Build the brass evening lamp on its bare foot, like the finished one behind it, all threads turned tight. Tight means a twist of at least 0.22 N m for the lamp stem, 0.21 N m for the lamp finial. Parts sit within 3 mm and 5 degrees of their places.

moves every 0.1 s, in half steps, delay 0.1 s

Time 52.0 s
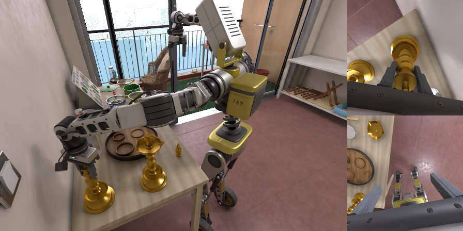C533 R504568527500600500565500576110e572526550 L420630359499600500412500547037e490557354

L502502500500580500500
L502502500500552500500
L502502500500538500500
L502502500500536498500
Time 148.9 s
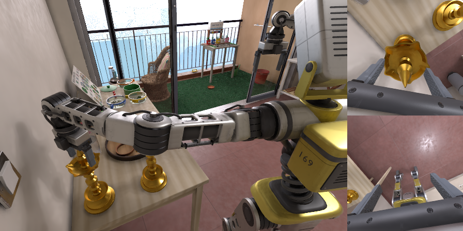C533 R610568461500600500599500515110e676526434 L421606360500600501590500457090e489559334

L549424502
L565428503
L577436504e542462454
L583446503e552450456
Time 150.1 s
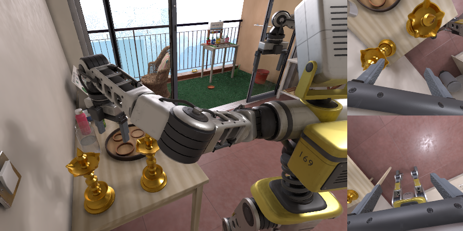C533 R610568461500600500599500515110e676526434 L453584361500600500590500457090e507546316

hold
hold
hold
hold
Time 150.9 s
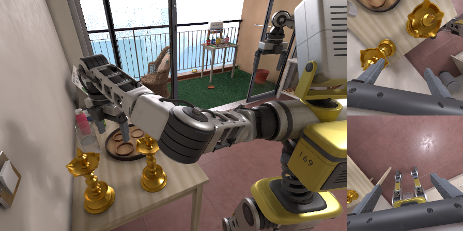C533 R610568461500600500599500515110e676526434 L453584361500600500590500457090e507546316

done
